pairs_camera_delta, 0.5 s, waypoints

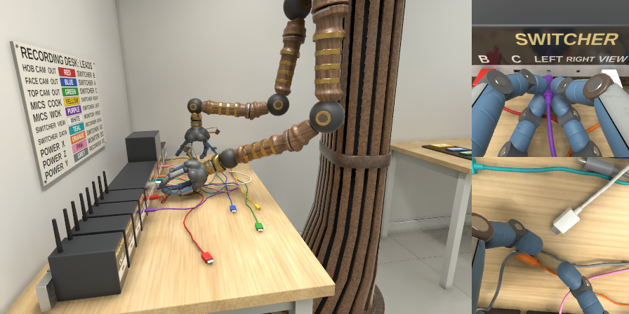R -198 15 1492, 3 97 25, -49 23 -84, 30, tips 0 -25 163, 146 0 157, 0 25 163, -146 0 158. L -283 120 1122, -91 40 -4, -37 -79 48, 7, tips 0 14 179, 17 -1 177, 1 -12 179, -10 1 178. Base. Camera 436, -3 -97 -25

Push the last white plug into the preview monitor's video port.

R: position x=+0 y=+0 z=+0 grip=+1 thumb thumb_x=+0 thumb_y=+0 thumb_z=+0 index index_x=+0 index_y=+0 index_z=+0 middle middle_x=+0 middle_y=+1 middle_z=+0 ring ring_x=+1 ring_y=+0 ring_z=+1 | L: position x=-6 y=+6 z=+2 rotation rx=-0.1 ry=+0.0 rz=-0.2 grip=-7 thumb thumb_x=+0 thumb_y=-8 thumb_z=-4 index index_x=-7 index_y=+1 index_z=-3 middle middle_x=-1 middle_y=+10 middle_z=-5 ring ring_x=+8 ring_y=-1 ring_z=-5 | base forward=+0 left=+0 turn_left=+0.0
